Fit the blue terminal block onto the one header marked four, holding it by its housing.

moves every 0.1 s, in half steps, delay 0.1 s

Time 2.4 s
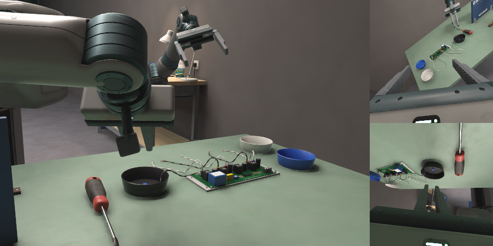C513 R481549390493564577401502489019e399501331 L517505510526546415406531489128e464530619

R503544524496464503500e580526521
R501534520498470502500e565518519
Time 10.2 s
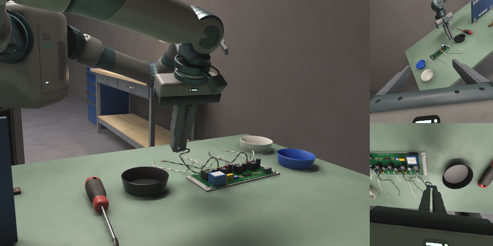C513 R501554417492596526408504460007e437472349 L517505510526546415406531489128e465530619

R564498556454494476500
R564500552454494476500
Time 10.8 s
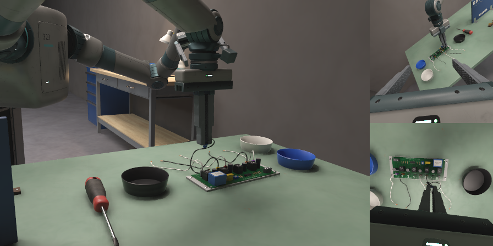C513 R516555428509599491411504454007e458458373 L517505510526546415406531489128e464530619

R555508529452494476500
R551510521452494476500
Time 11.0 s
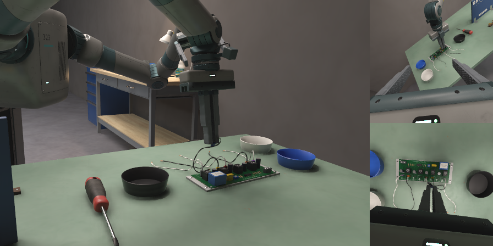C513 R520555431515596478412503452007e464458381 L517505510526546415406531489128e464530619

R548512511454494478500e559504603
R543512504458494478500e552524584
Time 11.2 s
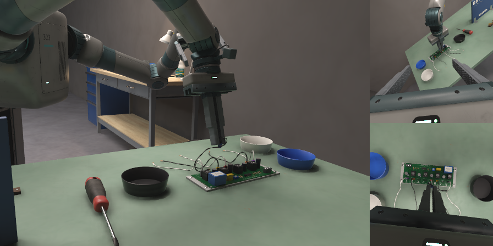C513 R525557432522590464413501450007e469457390 L517505511526546415406531489128e464530619

R536512495463494481500e544532567
R527516490472494486500e532536544
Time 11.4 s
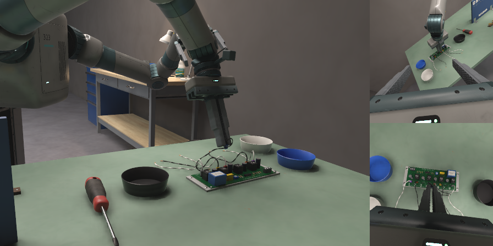C513 R528558432527585455414501449007e472460395 L517505511526546415406531489128e464530619

R520516485480496491500e524534527
R512512488489498493500e514526512
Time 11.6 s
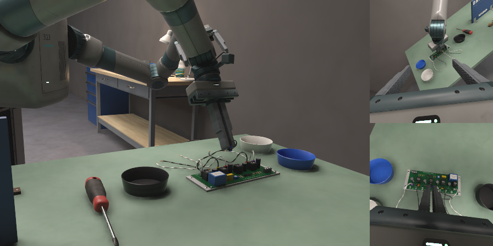C513 R530559431529582451415500448007e474462398 L517505511526546415406531489128e464530619

Re509520505
R501502496498500498500
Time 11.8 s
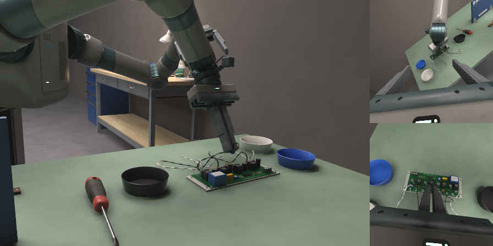C513 R531560430531581450415500448007e475463398 L517505511526546415406531489128e464530619

hold
hold
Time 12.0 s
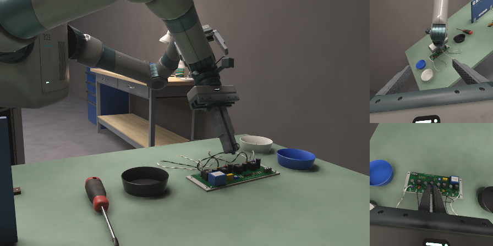C513 R531560430531581449415500448007e475464398 L517505511526546415406531489128e464530619

R498498498
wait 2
R497498496
hold
R497498496
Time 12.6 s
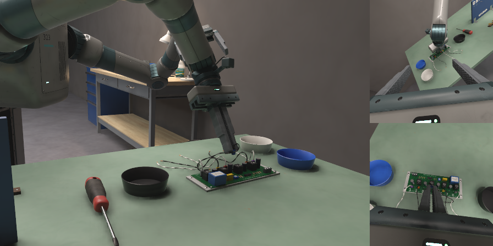C513 R531560430531581449415500448007e475464398 L517505511526546415406531489128e464530619

hold
hold
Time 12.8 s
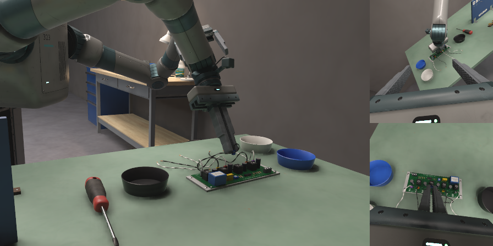C513 R531560430531581449415500448007e475464398 L517505511526546415406531489128e464530619

R496508499
R496518499502498500500
R496528499
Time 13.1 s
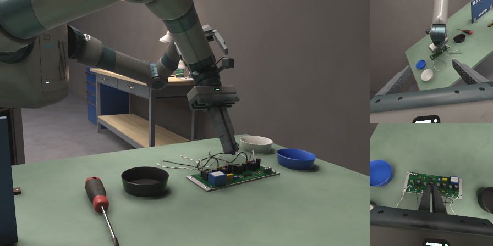C513 R531561430531581450415500448007e475465398 L517505511526546415406531489128e464530619

R498530498
R498526498
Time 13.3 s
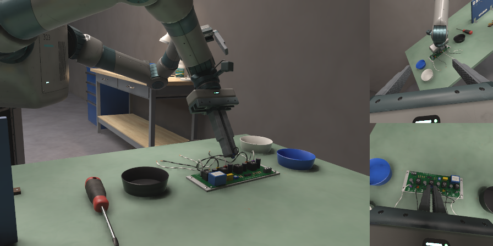C513 R530564430531581450415500447007e476466398 L517505511526546415406531489128e464530619

R498520500
hold
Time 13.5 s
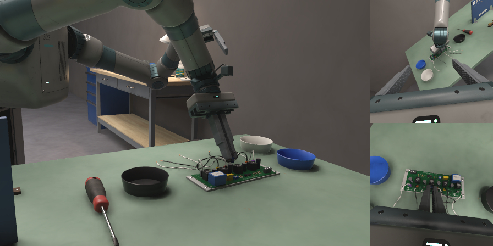C513 R531566430531581450415500447007e476467398 L517505511526546415406531489128e464530619

R498504500
hold
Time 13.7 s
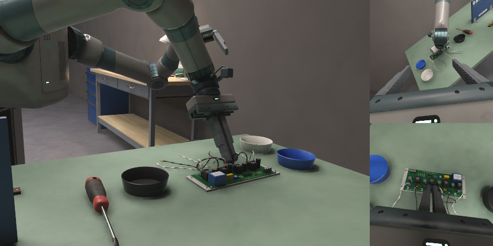C513 R530567430531581450415500447007e476468398 L517505511526546415406531489128e464530619

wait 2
R498502498
R500504498
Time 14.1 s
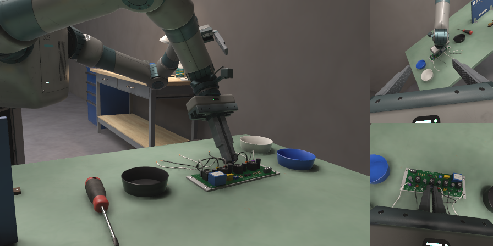C513 R531567430531581450415500447007e476468398 L517505511526546415406531489128e464530619

R500506498
R500506498
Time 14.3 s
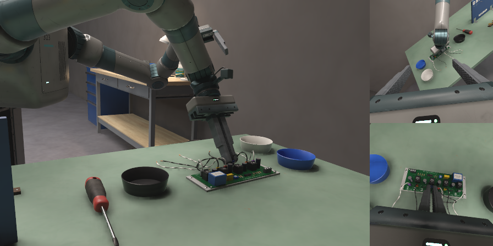C513 R531567430531581450415500447007e476468398 L517505511526546415406531489128e464530619

R498506500
R498508500e504518497
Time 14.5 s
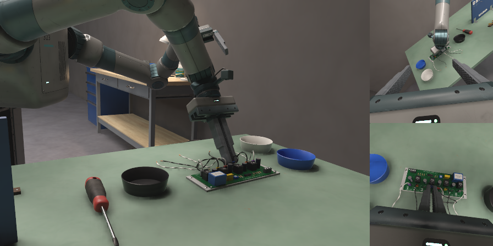C513 R531568430531581450415500447007e477469398 L517505511526546415406531489128e464530619

R498510500e505532491
R498512498502498502500e501536482
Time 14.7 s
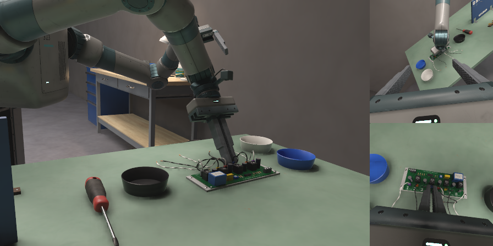C513 R531568430531581450415500447007e477470398 L517505511526546415406531489128e464530619

R498514498507498503500
R496516499509500505500
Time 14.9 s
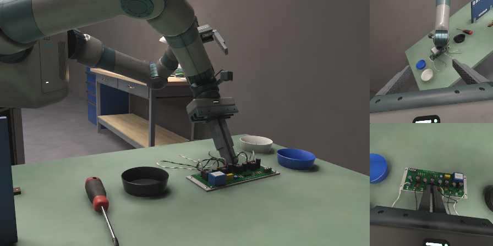C513 R531569430531581451415501447007e477472396 L517505511526546415406531489128e464530619

R496518499
R496520499505500505500
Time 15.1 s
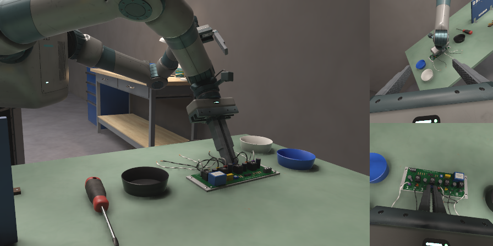C513 R531569430531582452415501447007e476473395 L517505511526546415406531489128e464530619

hold
hold
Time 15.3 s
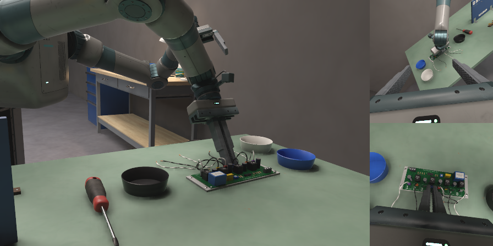C513 R531569430530582452415500447007e476473395 L517505511526546415406531489128e464530619

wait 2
R496508499
R496504499
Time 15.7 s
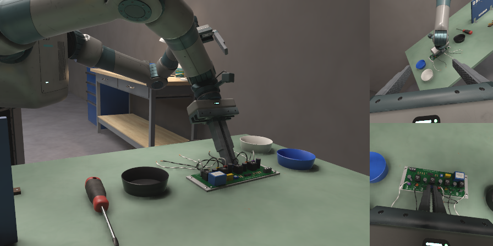C513 R531569430530582452415500447007e477474395 L517505511526546415406531489128e464531619

R496500499
R496498499
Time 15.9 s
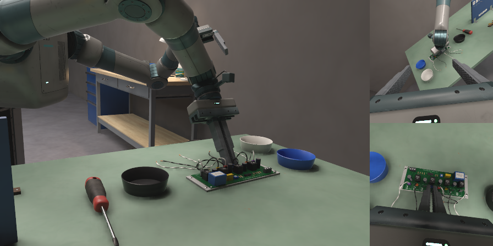C513 R531569430530583452415500447007e476473395 L517505511526546415406531489128e464531619

hold
hold
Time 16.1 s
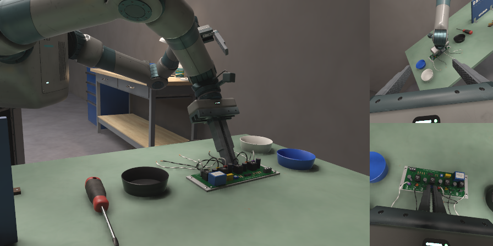C513 R531569430530583453415500447007e476473394 L517505511526546415406531489128e464530619

R498496500502500500510
R498496500500500500506
